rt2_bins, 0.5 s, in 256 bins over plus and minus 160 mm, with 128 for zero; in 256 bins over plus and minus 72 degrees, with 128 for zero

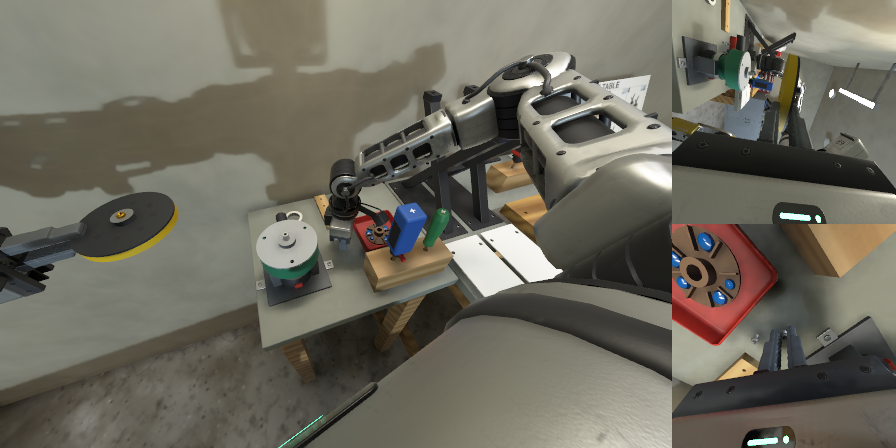R 411 -237 26, 0 -1 -100, -74 67 -1, 10. L 452 170 260, -8 -100 0, 0 0 100, 13. Base. Head -30 48. Camera 108 -39 501, 58 -33 -74, -50 -87 0

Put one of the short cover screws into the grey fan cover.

0 128 128 148 128 128 128 255 128 128 128 128 128 128 255 128 128 128 128 128
